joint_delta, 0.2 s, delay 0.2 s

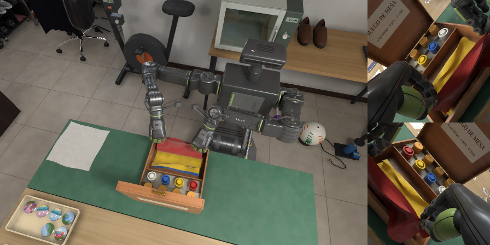R joints 93 94 -72 122 95 -73 10, 378 -372 890, -2 0 -100, 94 33 -2, 0, tips 15 37 123, 21 48 125, 3 44 124, -12 47 122, -27 49 109. L joints 115 -9 -92 93 78 -78 86, 376 -194 893, -2 0 -100, -93 36 2, 0, tips 18 -38 122, 22 -50 125, 7 -46 125, -13 -47 121, -28 -49 109. Torso joints 229. Base. Camera 862 -153 1864, -53 -12 -84, -24 97 1

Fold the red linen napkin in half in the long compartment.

R496501497500500501499500t503527487i497481490m502493496r500500500l500500500 L495501499503500501502500t500477490i498515492m497508495r500500500l500500500 B500500500
